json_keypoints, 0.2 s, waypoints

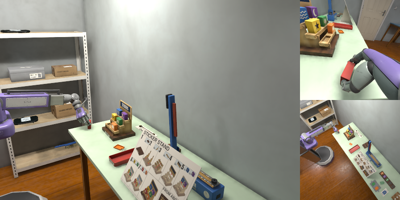R 656 -62 45, 43 -18 -88, -40 -92 0, 51, tips 16 15 122, 23 83 124, 6 80 123, -8 30 74, -17 31 66. Base. Camera 47 -1700 797, 56 76 -31, 81 -59 1
{"arm": {"points": [604.0, -40.0, 151.4, 669.8, -29.1, 45.5, 641.6, -94.5, 45.1], "thumb": [15.6, 15.0, 121.9], "index": [23.2, 82.5, 123.6], "middle": [5.9, 80.0, 122.7], "ring": [-8.5, 30.1, 74.2], "little": [-17.2, 31.3, 65.6]}, "base": [0.0, 0.0, 0.000]}

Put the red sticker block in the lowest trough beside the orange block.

{"arm": {"points": [607.4, -46.8, 171.9, 670.7, -42.5, 66.3, 648.8, -94.5, 66.1], "thumb": [16.6, 42.6, 114.1], "index": [22.9, 73.7, 123.8], "middle": [5.4, 60.4, 117.9], "ring": [-8.3, 28.5, 68.0], "little": [-15.8, 30.8, 58.9]}, "base": [-0.1, 0.4, 0.000]}
